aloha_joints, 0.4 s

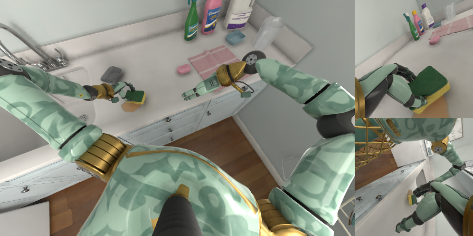R joints 113 18 68 82 -22 -55 -105, 382 54 181, 26 36 -90, -73 69 6, 76, tips 13 -5 104, 18 84 105, 3 84 105. L joints 160 54 -42 112 91 -23 -137, 348 370 51, 14 -29 -95, -98 -19 -9, 46, tips 13 -10 105, 18 -69 105, 4 -68 106. Torso joints 762. Camera 110 24 564, 36 14 -92, 36 -93 0
[2.798, 0.941, -0.728, 1.961, 1.592, -0.403, -2.384, 0.57, 0.013, -0.010, 0.105, 0.018, -0.069, 0.105, 0.004, -0.068, 0.106, 1.980, 0.312, 1.195, 1.428, -0.386, -0.957, -1.833, 0.95, 0.013, -0.005, 0.104, 0.018, 0.084, 0.105, 0.003, 0.084, 0.105, 0.762]

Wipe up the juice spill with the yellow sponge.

[2.626, 0.951, -0.717, 1.964, 1.731, -0.560, -2.542, 0.39, 0.013, -0.016, 0.105, 0.018, -0.067, 0.105, 0.004, -0.066, 0.106, 1.981, 0.314, 1.194, 1.433, -0.386, -0.954, -1.832, 0.95, 0.013, -0.006, 0.104, 0.018, 0.084, 0.106, 0.004, 0.084, 0.105, 0.762]
